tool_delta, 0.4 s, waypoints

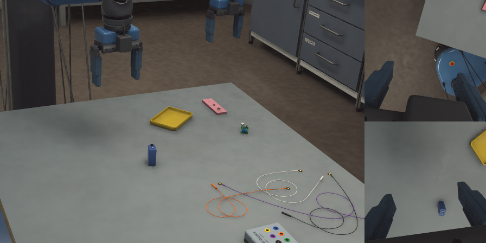R -123 562 1361, 0 100 0, 84 0 54, 94. L 165 587 1806, 0 100 0, -84 0 -54, 94. Camera 741, 3 44 90, 100 -6 0

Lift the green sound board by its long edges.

R502501494497502507500 L513508495500500500460
